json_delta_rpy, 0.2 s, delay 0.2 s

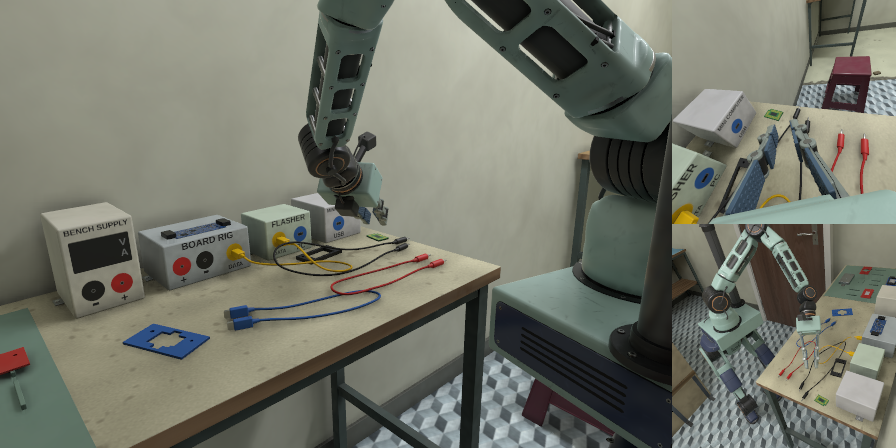R 520 86 86, 55 -60 -59, -73 -68 0, 24. Camera -280 525 340, 88 -39 -28, -42 -91 -4

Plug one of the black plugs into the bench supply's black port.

{"arm": {"position": {"x": -3.9, "y": -16.7, "z": -11.9}, "rotation": {"roll": -0.1, "pitch": -0.2, "yaw": -7.8}}}
